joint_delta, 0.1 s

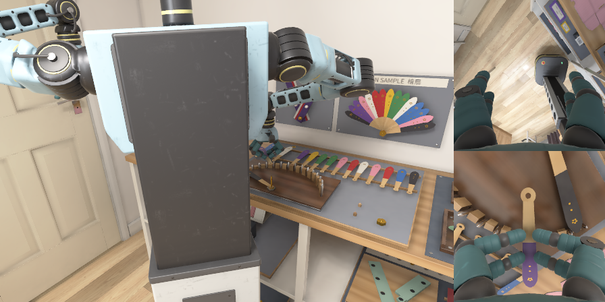R joints 48 67 -77 113 64 -73 -39, 389 -282 852, 1 -1 -100, 4 100 -1, 7, tips 19 -12 108, 19 11 108, -19 14 109, -19 -14 109. L joints 147 77 -125 123 -69 101 -45, 362 306 1165, 0 0 -100, 0 -100 0, 112, tips 19 66 131, 19 -66 131, -19 -66 131, -19 66 131. Torso joints 769. Base. Camera -574 8 1322, 91 -13 -40, -16 -99 -5

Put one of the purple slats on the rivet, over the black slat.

R473534472622448497467493t500502499i500497498m500497498r500503498 L500500500500500500500500 B500500500
